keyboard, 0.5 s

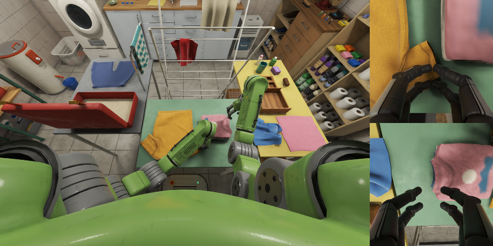R 309 653 399, 0 100 0, -100 0 0, 37, tips 19 -26 147, 18 26 146, -18 26 147, -18 -26 147. L 98 769 240, 0 100 0, 100 0 -1, 0, tips 19 9 144, 18 -6 143, -18 -5 143, -18 4 143. Base. Head 0 62. Camera 1602, 0 88 47, 100 0 0

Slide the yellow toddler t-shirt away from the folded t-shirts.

R> a4 f1 w12 L> a9 r18
